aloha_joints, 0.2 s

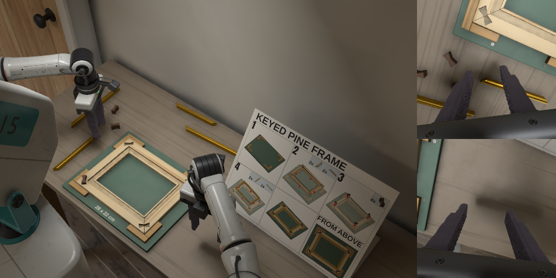R joints 101 37 -93 102 -81 92 -134, 450 -150 939, 0 0 -100, 32 -95 0, 64. L joints 111 64 -108 99 -80 90 -17, 454 358 926, -1 -1 -100, -77 -63 1, 46. Torso joints 310. Base. Camera 0 -657 2071, 44 49 -75, 74 -68 -1
[1.937, 1.111, -1.885, 1.726, -1.396, 1.565, -0.297, 0.36, 1.763, 0.647, -1.616, 1.777, -1.405, 1.609, -2.335, 0.50, 0.310, 0.000, 0.000, 0.000]

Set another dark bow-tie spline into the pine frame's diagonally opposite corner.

[1.889, 1.034, -1.873, 1.477, -1.412, 1.561, -0.555, 0.36, 1.762, 0.647, -1.616, 1.776, -1.405, 1.610, -2.336, 0.50, 0.310, 0.000, 0.000, 0.000]
